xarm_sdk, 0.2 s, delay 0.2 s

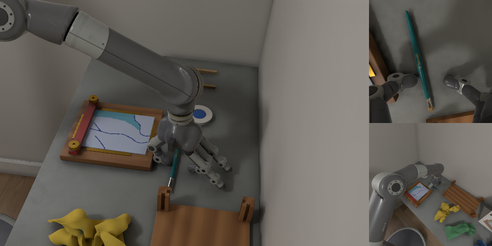R 742 -148 7, 3 -3 -100, 78 -62 5, 47, tips 0 -36 158, 30 124 157, 0 34 160, -30 125 157. Base. Camera 474 -864 905, 26 67 -69, 95 -30 6
arm.set_servo_cartesian([741.7, -148.5, 7.0, 177.3, 0.3, 51.7])
arm.set_gripper_position(261)
arm.move_thumb(0.0, -36.4, 157.8)
arm.move_index(30.3, 124.4, 157.1)
arm.move_middle(0.0, 33.7, 159.7)
arm.move_ring(-30.3, 124.7, 156.9)
base.move(0.0, 0.0, 0.0)

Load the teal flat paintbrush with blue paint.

arm.set_servo_cartesian([741.7, -148.3, 4.5, 177.3, 0.3, 51.6])
arm.set_gripper_position(220)
arm.move_thumb(0.0, -32.3, 157.6)
arm.move_index(30.3, 125.1, 156.3)
arm.move_middle(0.0, 29.7, 159.7)
arm.move_ring(-30.3, 124.4, 157.2)
base.move(-0.1, 0.0, 0.0)
